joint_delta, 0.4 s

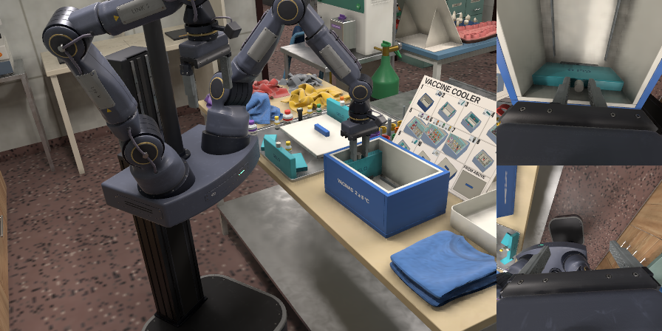R joints -52 -2 -24 85 -19 105 24, 331 -201 504, 0 0 -100, 0 -100 0, 110. L joints -11 40 -37 102 5 39 -49, 450 321 121, -2 0 -100, -48 -88 0, 32. Torso joints 582. Base. Camera 1026 -990 883, -54 69 -48, 82 57 -10

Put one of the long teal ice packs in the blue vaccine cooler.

R500500500499500501500500 L445435447493483579519500 B500500500
